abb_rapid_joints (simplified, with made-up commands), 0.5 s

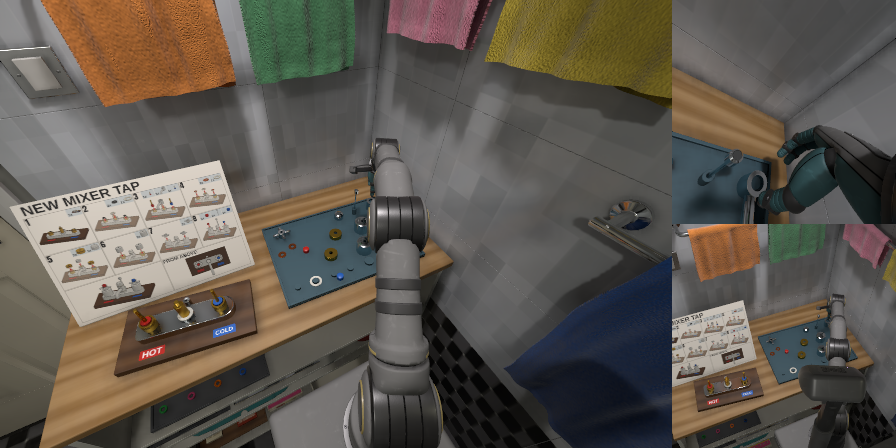R joints 27 44 -5 61 4 39 -1, 601 -303 102, 0 1 -100, 85 -52 0, 45, tips 13 10 105, 20 68 106, 5 68 106. Torso joints 467. Base. Camera 14 121 624, 65 -32 -69, -45 -90 0
MoveAbsJ [27.5,43.8,-5.1,60.5,4.4,39.1,-1.0], v10, fine, tool0;
g_MoveTo 45.0;
Set_thumb [12.6,10.5,104.7];
Set_index [19.7,68.0,105.6];
Set_middle [5.2,68.1,105.5];
Set_torso [467.4];
Set_base [0.0,0.0,0.0];

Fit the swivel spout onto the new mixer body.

MoveAbsJ [27.6,46.5,-5.3,59.9,4.4,36.7,-0.5], v50, fine, tool0;
g_MoveTo 45.4;
Set_thumb [12.9,9.5,104.9];
Set_index [19.7,68.2,105.6];
Set_middle [5.2,68.2,105.6];
Set_base [0.1,-0.2,0.0];
